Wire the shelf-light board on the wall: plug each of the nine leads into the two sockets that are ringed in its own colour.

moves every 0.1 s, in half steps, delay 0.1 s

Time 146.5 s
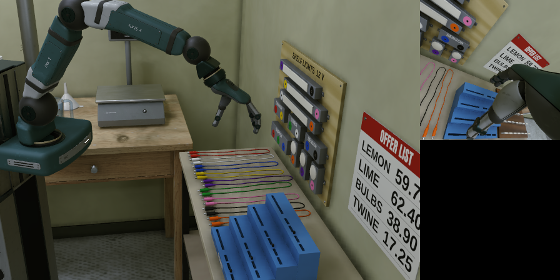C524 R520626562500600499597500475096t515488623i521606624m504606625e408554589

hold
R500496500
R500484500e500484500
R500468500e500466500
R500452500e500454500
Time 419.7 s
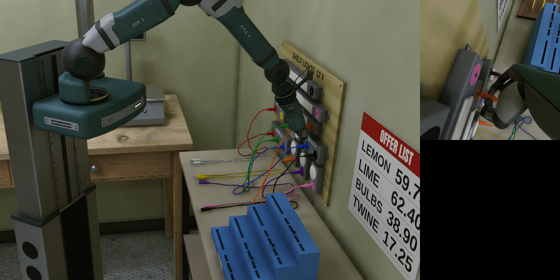C524 R578645604542563565509569428000t517536606i519556608m507545563e486535578

R514494502
R517494500
R519494501
R521494502
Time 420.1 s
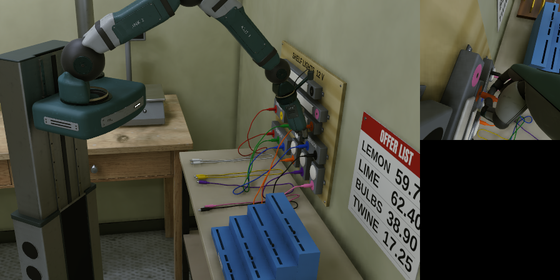C524 R579645605543563565508569428000t517536606i519556608m507545563e487535578

R521494502
R518494503t504523484
hold
hold
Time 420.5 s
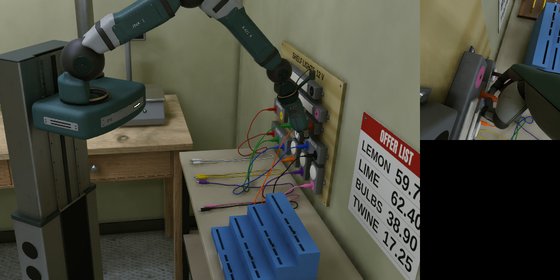C524 R580645605543563565508569428000t517536606i519556608m507545563e487536578

R518496503
hold
hold
R504498500t503512493i503487493
R494498500500500500500t501500500i500499500
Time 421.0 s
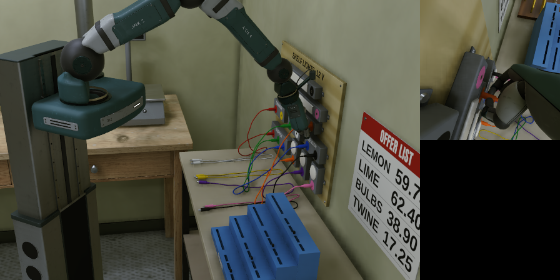C524 R580645605543563565508569428000t516536606i519556608m507545563e487536578

R492500499t500498500i500502500
Rt499496500i499504500
Rt499491499i499510499m500499503
Rt500490500i499511499m500499507
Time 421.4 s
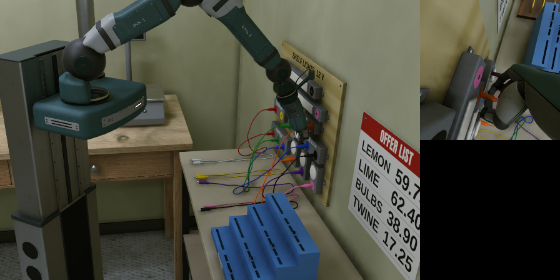C524 R579645605543563565508569428006t516531606i518561608m507544563e487535578

Rt501495500i499507499m500499509
Rt501500500i500502500
R497496497t500498500i499503500m500500505
R489486489500502500500
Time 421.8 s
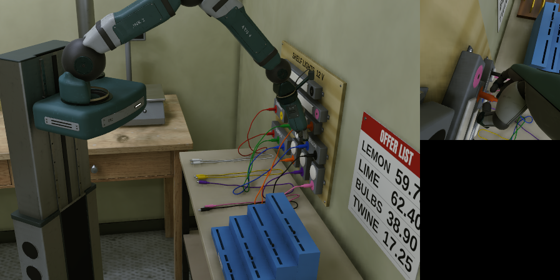C524 R579645604543563565508569428015t517526606i517568607m507543572e486535578

R476476480
R452464474501502498500i500501500
R428460475m500500501
R406480475496492494500
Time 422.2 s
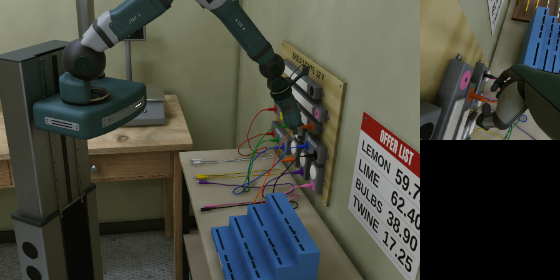C524 R570638600544562564507569428019t516523606i517571608m507543574e479525576

R397510478492480488500
R396546480488470482500
R402572482483464478500
R403586483480462475500
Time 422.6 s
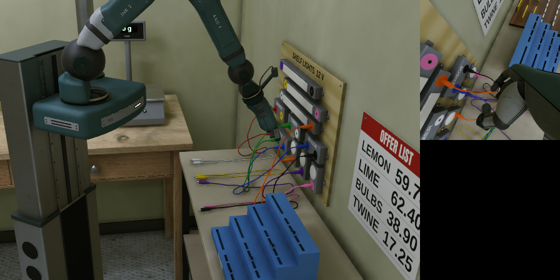C524 R549646595539563567529561426019t516523606i517571608m507543574e475520574

R405588483478462474500
R405588483476462473500
R405586483476464473500
R405586483474466472500
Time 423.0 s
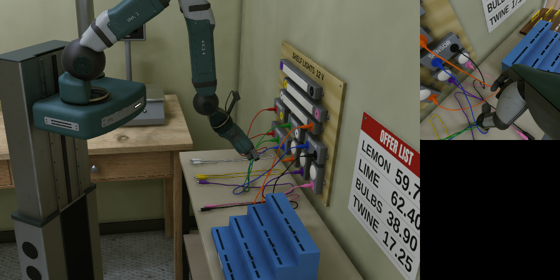C524 R529664592533567566559540430019t516523606i517571608m507543574e485532575

R407586484473466472500
R407586484470466473500
R409586485470468473500
R421586488475474477500
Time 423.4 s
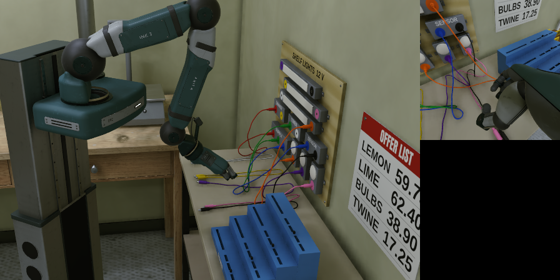C524 R510682588531574559580513441019t516523606i517571608m507543574e498558576

R439588491480482481500
R464584494488490487500
R482578497494496493500
R496560500
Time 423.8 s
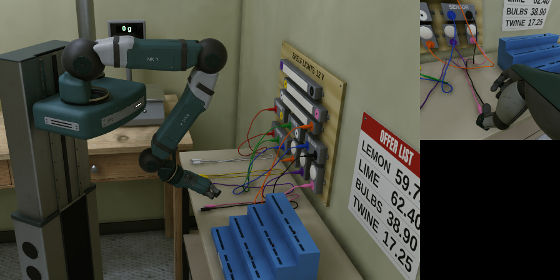C524 R501700586534576555586499448019t516523606i517571608m507543574e501585577

R500540500
R500520500
hold
R500500500500500500500
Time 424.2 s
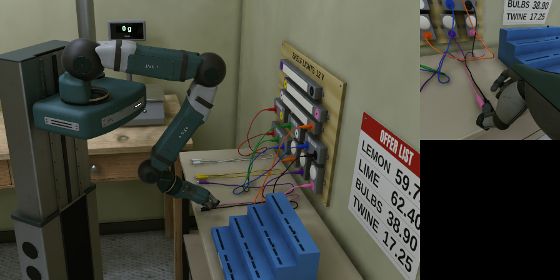C524 R501705586534577555586499449019t516523606i517571608m507543574e500590577

hold
R500502500
R502520501
R502538501499500502500
R500536500
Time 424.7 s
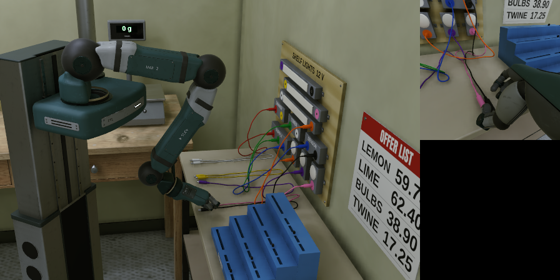C524 R501709586533577555586500449019t516523606i517571608m507543574e500594577

R498524499
R498512499
hold
hold
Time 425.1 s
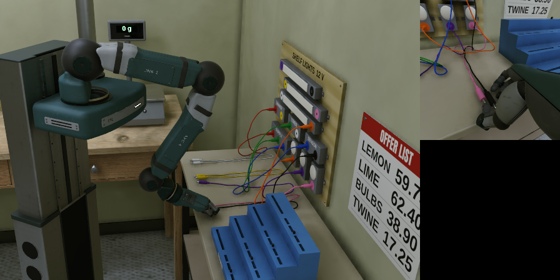C524 R501712586533577555586500449019t516523606i517571608m507543574e499597577

hold
Rt501505500i501495500
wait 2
Ri500495500
Rt500501500i500495500
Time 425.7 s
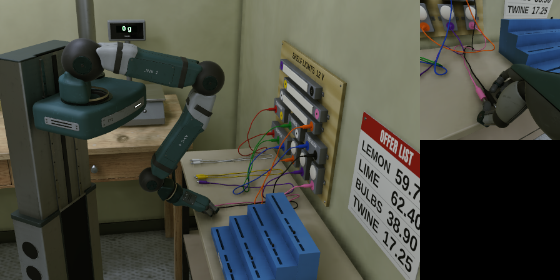C524 R501712586533577555586500449011t517528606i518565608m507543574e499596577

Rt500497500i500495500
Rt500498500i500499500
Rt500503499i500497499m500500499
Rt501508498i501494497m500500497
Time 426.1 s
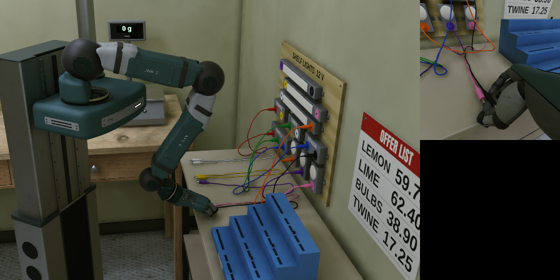C524 R501712586533577555586500449010t517527606i518562608m507543574e499596577

Rt500504500i500496500m499500500
Rt500503501i500501501
Rt500501500i500499500m500500501
Rt501504498i501496498m500500497
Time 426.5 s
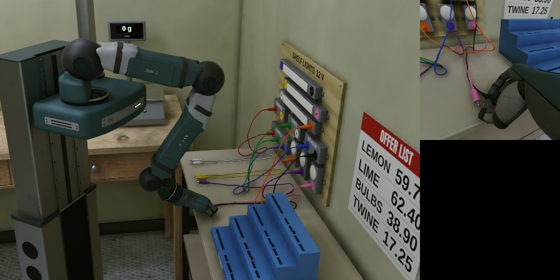C524 R501712586533577555586500449004t518532606i518559608m506543574e499596577

Rt500502498i500497498
Rt500503499i500496499m500500497
Rt500504499i501495498m500500497
Ri501494498m500500497
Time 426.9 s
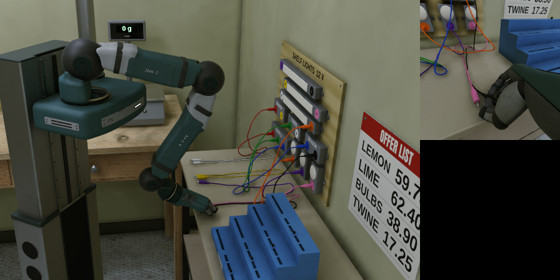C524 R501712586533577555586500449002t518534605i518558607m506543570e499596577

Rt500505498i501494497m500500497
Rt500506498i501493497m500500497
Rt500504499i501496498m500500497
Rt500505498i501494497m500500497
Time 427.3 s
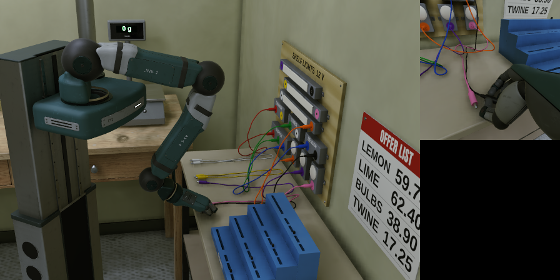C524 R501712586533577555586500449001t518534606i519556607m506543566e499596577

hold
Rt500506498i501493497m500501498
hold
hold
Rt501508496i502492495m500501499
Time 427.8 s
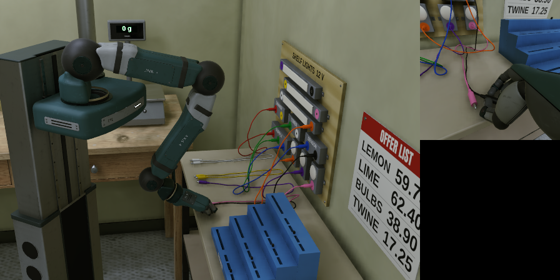C524 R501712586533577555586500449001t518534606i519556608m506544563e499596577

Rt501510495i502490494
hold
Rt501508496i502491495
Rt500506497i501493496
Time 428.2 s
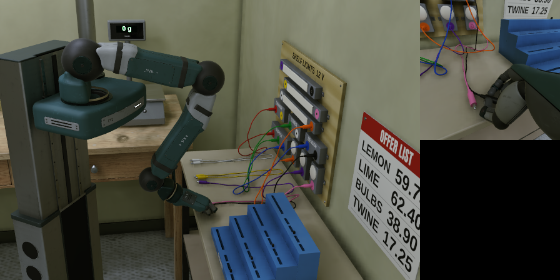C524 R501712586533577555586500449001t518534606i519556608m506545562e499596577

hold
hold
Rt501507497i502492496
Rt501509496i502491495
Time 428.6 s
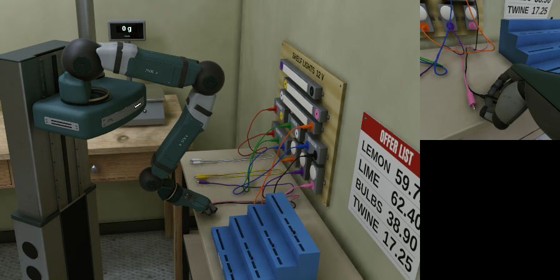C524 R501712586533577555586500449001t518534606i519556608m506545562e499596577

Rt501510495i502490493
Rt500509496i501491494
Rt500506497i501493496
Rt501507497i502492496
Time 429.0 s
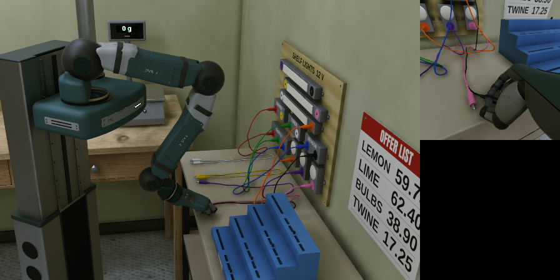C524 R501712586533577555586500449001t518534606i519556608m506545562e499596577

Rt501509496i502491494
R500484500
R503462499497500501500t500507497i501493495
R512454492485492505500t500504498i501495497
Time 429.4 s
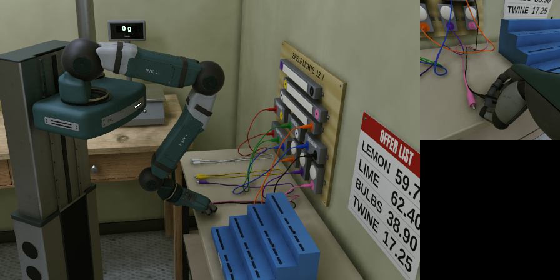C524 R501710586533577555586500449001t518534606i519556608m506545562e500593577

R522464483470482510500
R531480476458474513500
R535494471454466514500
R536500469453462515500i501496497
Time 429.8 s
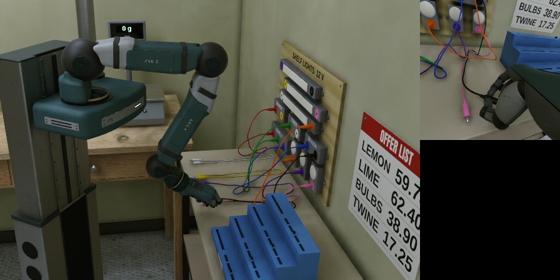C524 R505705582520590540592496462001t518534606i519556608m506545562e501577572

R536502469454460518500i501495497
R530510473464466516500t501505498i501494497
R523522479474474511500t501506497i501493496
R512528486484484507500t501504498i501495497
